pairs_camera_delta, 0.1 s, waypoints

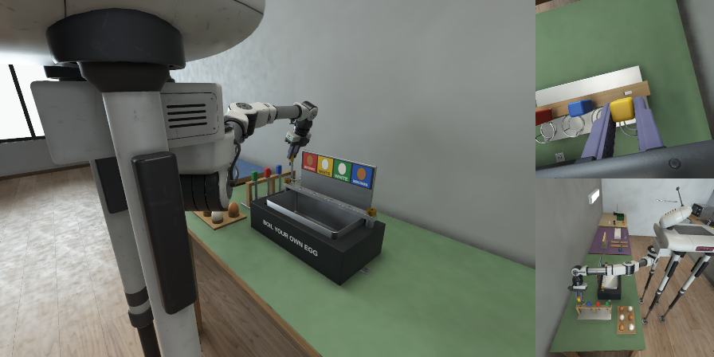R 112 -106 1158, -24 76 60, 78 -22 58, 21. Base. Camera 1275, -1 -94 -33

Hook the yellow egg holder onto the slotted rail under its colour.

position x=-5 y=-46 z=-62 rotation rx=-0.1 ry=+10.1 rz=+3.3 grip=-8 | base forward=+0 left=+0 turn_left=+0.0
